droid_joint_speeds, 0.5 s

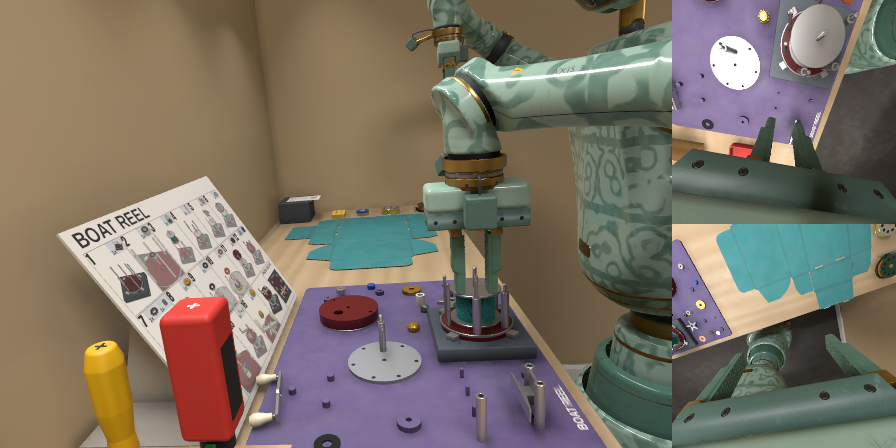R joints 144 52 -97 112 -104 133 -166, 391 -237 371, 0 0 -100, 0 -100 0, 110. L joints 118 83 -106 122 127 -108 -12, 398 388 147, 0 -1 -100, -100 -8 0, 25. Torso joints 266. Base. Camera 446 907 358, 21 -95 -24, -98 -19 -10

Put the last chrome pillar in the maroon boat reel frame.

[0.00, 0.00, 0.00, 0.00, 0.00, 0.00, 0.00, 0.00, -0.25, 0.15, -0.04, -0.44, -0.29, 0.33, -0.39, 0.77, 0.000, 0.000, 0.000, 0.000]
